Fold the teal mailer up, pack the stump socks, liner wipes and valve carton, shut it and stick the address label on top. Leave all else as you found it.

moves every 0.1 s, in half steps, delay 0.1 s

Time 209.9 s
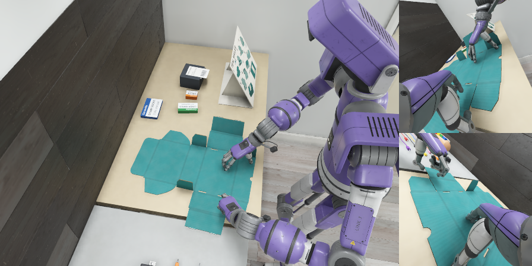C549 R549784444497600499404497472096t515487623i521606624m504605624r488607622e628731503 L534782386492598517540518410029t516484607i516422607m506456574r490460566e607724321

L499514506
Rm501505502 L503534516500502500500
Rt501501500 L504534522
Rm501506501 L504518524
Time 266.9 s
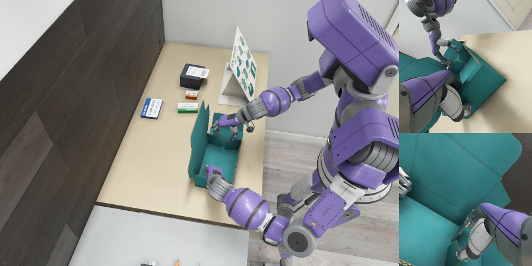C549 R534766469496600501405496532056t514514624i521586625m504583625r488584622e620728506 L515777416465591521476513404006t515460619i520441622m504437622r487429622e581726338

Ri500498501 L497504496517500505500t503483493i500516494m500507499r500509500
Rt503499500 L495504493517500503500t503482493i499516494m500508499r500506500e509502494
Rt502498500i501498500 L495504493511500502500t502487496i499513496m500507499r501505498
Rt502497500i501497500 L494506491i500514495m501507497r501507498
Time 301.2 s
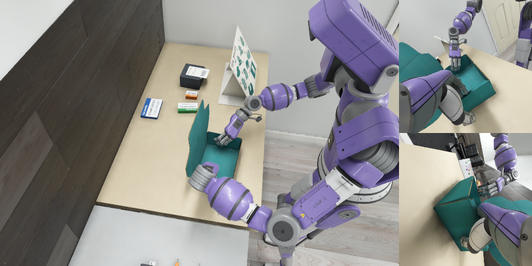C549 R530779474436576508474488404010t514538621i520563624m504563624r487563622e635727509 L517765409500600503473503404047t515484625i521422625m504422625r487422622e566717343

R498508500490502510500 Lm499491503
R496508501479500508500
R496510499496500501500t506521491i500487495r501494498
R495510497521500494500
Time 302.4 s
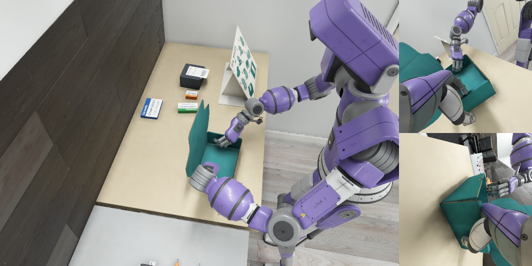C549 R530781474435574519473501404003t512539621i521558623m504558623r488559621e634728507 L517765409500600503473503404047t515484625i521422625m503422625r487422622e566717343

R498536498t506520492i499492497m500496499
Rt506518493i499494498m500497499r500498500
R498534498t506516494i500495498m500498499r500499500
Rt506515495i500496499
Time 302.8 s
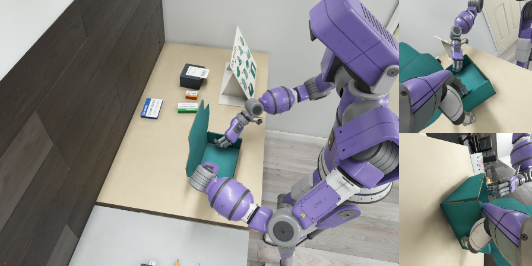C549 R530782474437575519473501404004t511538621i520557623m504558623r487558621e634729507 L517765409500600503474503404047t515484625i521422625m504422625r487422622e566717343

Rt506514496m500499500
Rt505514496i500497499
Rt505513496 Lm500492503
Rt505512496i500498500
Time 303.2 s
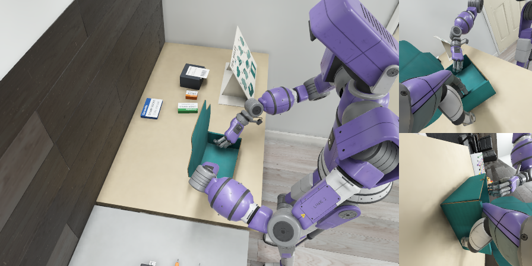C549 R530782474437575519473501404005t511537622i520557623m504558623r487558621e634729507 L517765409500600503474503404047t515484625i521422625m504422625r487422622e566717343

Rt506517493i500495498m500498499r500498500
Rt507527488i500489496m500495498r501497499
Rt507527487 L500516500
Rt507529486i500487495m500492497r501496499 L500504500
Rr500497499 L500488512t500504500i500496500m501488502r500496500
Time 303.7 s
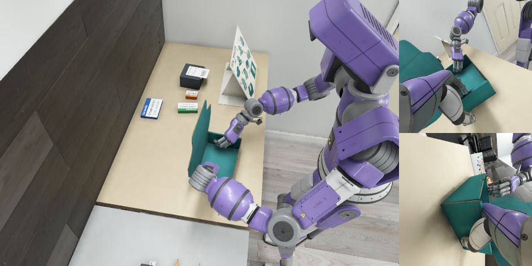C549 R530782474437576519472501404004t512538622i521557623m504557623r488558621e634729507 L517765409500600502474502404047t515484625i521422625m504421626r487422622e566717343

L500470547498500502500t500508499i500492500m501484500r500492500
Rr500497499 L498460582503500504500t500507500i500493500m500496498
L505474601503500504500t500504500m500504498
L512492605503498504500
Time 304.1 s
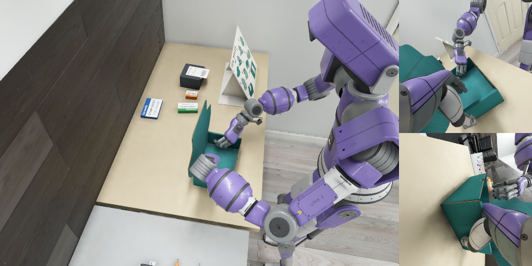C549 R530782474437575519473501404004t512538622i522556623m503557623r488557621e634729507 L518758421499600503473502404064t515491624i521415625m504409626r487414622e563717351

L517502609505498505500m500504499
L517504607505498505500
L517506609505498505500
L517510609505498503500
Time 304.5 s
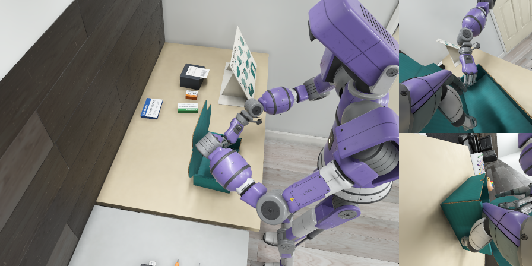C549 R530782474437575519473501404004t512538622i522556623m503557623r488557621e634729507 L522758444495600505475504403062t515492625i521414625m504414625r487414622e561719366

L514524601504500501500
L509532588
L502522546
L498508514
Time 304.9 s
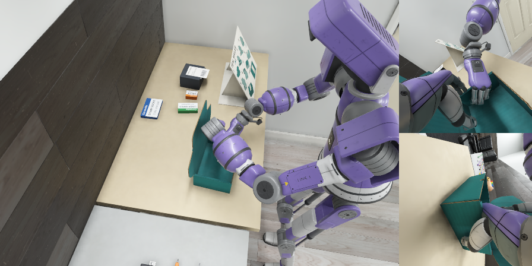C549 R530782474437575519473501404004t512538622i522556623m503557623r488557621e634729507 L525763464494600507475505403062t515492625i521414625m504414625r487414622e562719380

hold
hold
hold
hold
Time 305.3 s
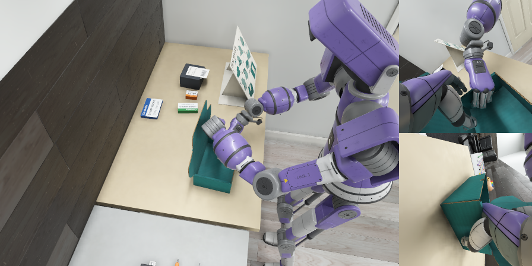C549 R530782474437575519473501404004t512538622i522556623m503557623r488557621e634729507 L525763465493599508475506403062t515492625i521414625m504414625r487414622e562719380

L494504501
L492502501
hold
hold
L496518501
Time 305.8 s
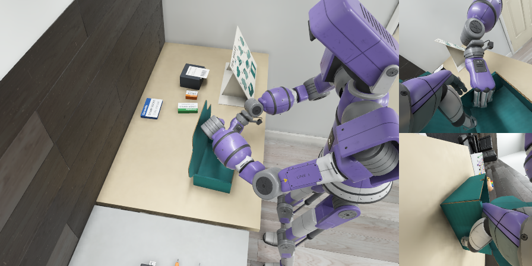C549 R530782474437575519473501404004t512538622i522556623m503557623r488557621e634729507 L524763465493599508475506403062t515492625i521414625m504414625r487414622e562718380

L496532503
L498530502
Rt505523490i499491496m501495498 L498522500
Rt502508498i499497499m500498500r500499500 L498526498
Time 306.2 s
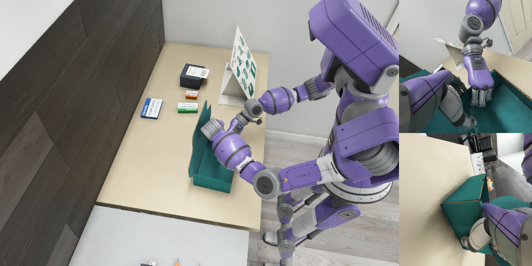C549 R530782474437575519473501404004t512538622i522556623m503557623r488557621e634729507 L524766465494599509475507404062t515492625i521416625m504414625r487414622e563719381

Rt500499500i500501500m499500500r500501500 L498526498496498501500
R498528500t500501500i501500500m499500500 L498526498
Ri501500500 Li500498501
R498522502t501503499m501500500
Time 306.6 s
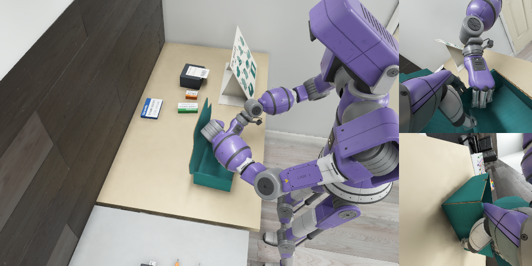C549 R530783474437576519473501404008t511534623i522556623m503557624r488558621e633729507 L525766466494599511475509404063t515492625i521413625m504414625r487414622e563720381

Rt501504499r500499500 Lm500501501
R498522502503500504500t501505499 Li501502502
Rt504503500i499506502m500502501r500499501
Rt505508499i499503502m500500501 Li501503501m499501500
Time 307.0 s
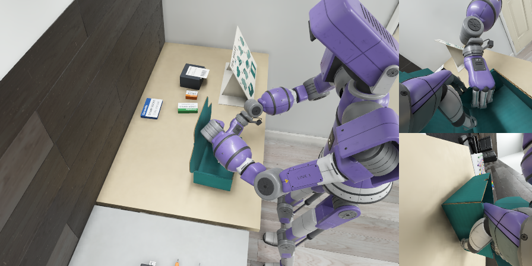C549 R530783474437576519473501404008t511534623i522557623m504557624r488557621e634729507 L524766466494599512475510404063t515492625i521413626m504414626r487414622e563720381

Rt505513497i499500501m500499500 L497526496
Rt503511497i500501501 Li500506500
R500524500t502508498r500498500 Li500507500m500499500
R500528500t502505498i500503501 Li500509500
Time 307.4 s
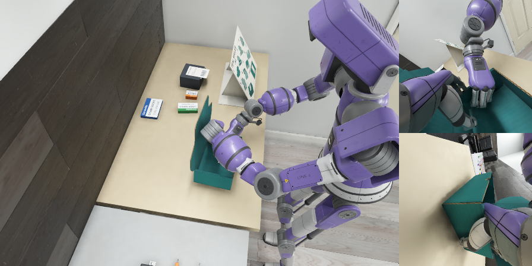C549 R530783474437575519473501404006t513535624i520556623m504557624r488557622e634729507 L524767466494599511475509404064t515492625i521410626m503415625r487414622e563720381

Rt502504499m500500501 Lm501499500
Rt502503500m500501501 Li500510500
Rt501502500i500502501 Li500511500m501498500
Rt500501500i500501500m500500499r500501500 Li500512500
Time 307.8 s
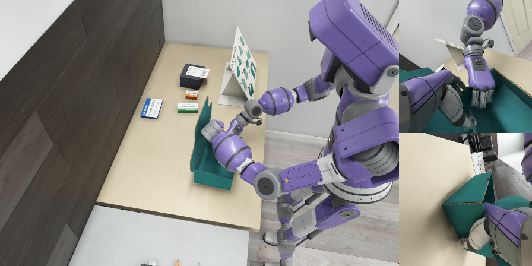C549 R530783474437575519472502404007t514534624i520556623m504557625r488555622e634729506 L524767466494599511475509404064t515492625i521410625m504416625r487414622e563720381

Rt500499499i500502500m500501499r500502500
Rt500499500i501503501m500502500r500503500 Li499513501m500497501
R500526502t500498500i501504501m500503500r500503500
Rt500495500i501507502m500505500r500505500 Li499514500m500496501
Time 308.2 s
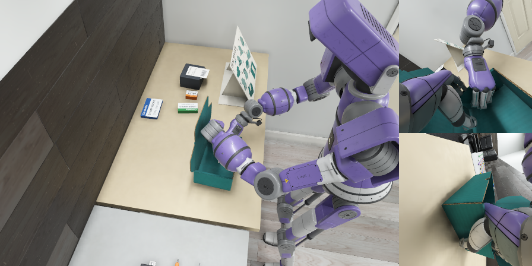C549 R530783474438576519472502404010t513533624i520556622m504559624r488558622e633729506 L525766466494599511475509404063t515492625i521411625m504416625r487414622e563720381

Rt501494500i501512503m500507501r500509500 Li500515500
Rt501494500i501516504r500508500
Rt501497500i502519504 Li500516500m500495501
Rt501500500i502521504
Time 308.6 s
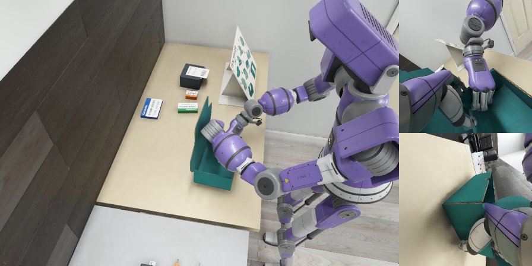C549 R530783474437575520472502404020t514526624i520558622m504566625r488566622e634729506 L525766466494599511475509404063t515492625i521411625m504416625r487414622e563720381

R500518500i502523504m500501500 L497512492i500517499m500494501
R500508498i502525504 L497500492i500518499
R500496498i503525504 L497482494
R500484500i503521502 L497462496i500518499m500493501
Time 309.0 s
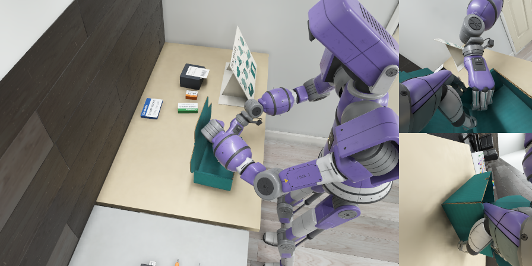C549 R530782474437575521472503404028t515527624i521573625m504567625r488567622e634729506 L524766465494599509476508403061t515492625i521415626m504415626r487414622e562720380

R500484500i502508500 L498468498i499500500m500499500
Ri499489500 L500488500i500489501m500503499
R502502498i498482499 Li500487501m500504499
Ri498484499
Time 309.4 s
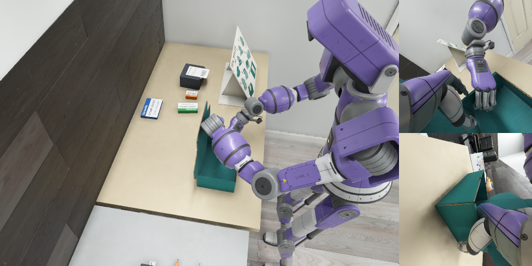C549 R530780474436574519473502404031t515527624i523579626m504567625r488567622e634728508 L524760465493599508476506403060t515492625i521420626m504413626r487414622e561718380

hold
R502504500
Ri500499500 L504504499
L506504499
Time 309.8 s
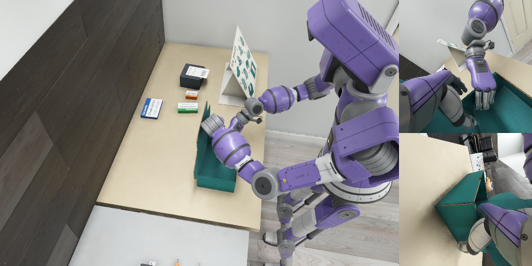C549 R530779474436574519473502404025t515527624i521567625m504567625r488567622e635728508 L524760465493599508475506403062t515492625i521415626m504414625r487414622e561718380

hold
hold
hold
R502494500t500497500i500503500m500503500r500503500 L508484464
